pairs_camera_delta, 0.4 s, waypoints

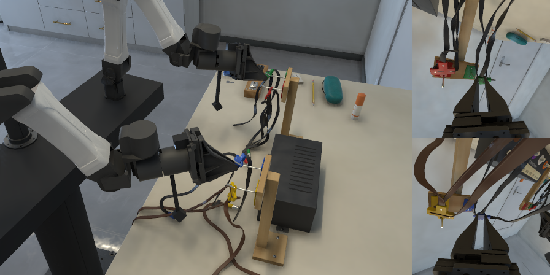R 53 62 818, 97 -19 16, -23 -43 87, 13. L 162 -171 1111, 98 2 19, -18 -26 95, 13. Camera 761, 2 -78 -63

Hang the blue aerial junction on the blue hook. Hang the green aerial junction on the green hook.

R: position x=+18 y=+6 z=+0 rotation rx=-0.7 ry=+9.7 rz=-6.4 grip=-10 | L: position x=+15 y=+7 z=-1 rotation rx=-1.4 ry=+6.2 rz=-11.9 grip=-10
